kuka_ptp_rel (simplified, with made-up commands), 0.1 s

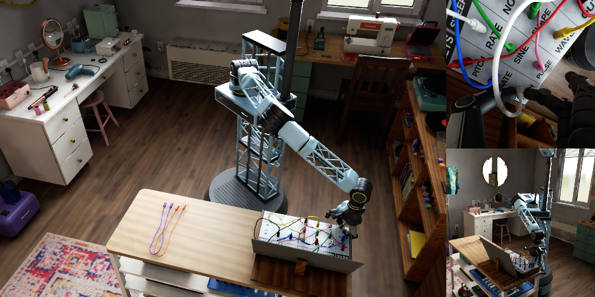R joints -62 83 52 64 117 -64 48, 118 821 61, 1 -7 -100, -38 -92 6, 11, tips 0 -19 156, 30 94 176, 0 15 160, -30 96 176. Torso joints 619. Base. Camera 1189 1318 1410, -46 -62 -63, -80 60 0

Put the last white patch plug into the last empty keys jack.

GRIP(21.8)
SET_thumb({thumb_x 0.0, thumb_y -1.5, thumb_z 0.1})
SET_index({index_x 0.0, index_y 9.0, index_z -6.0})
SET_ring({ring_x 0.0, ring_y 8.0, ring_z -5.0})
